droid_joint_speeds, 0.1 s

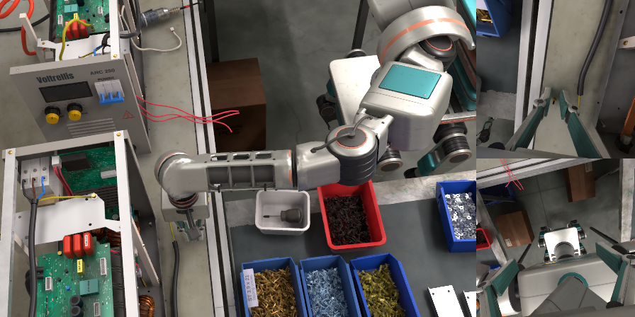R joints 169 3 -75 75 -97 150 -149, 369 21 439, -7 0 -100, 0 -100 0, 144. L joints -48 129 69 62 -111 103 64, 727 538 18, -1 2 -100, 100 -5 -1, 18. Torso joints 109. Camera 649 1130 1223, -4 -55 -84, -99 12 -4

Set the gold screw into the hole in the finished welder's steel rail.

[-0.01, 0.01, -0.01, -0.01, 0.00, 0.00, -0.02, 0.00, -0.01, 0.03, 0.00, -0.04, 0.01, 0.00, -0.01, 0.88, 0.000]
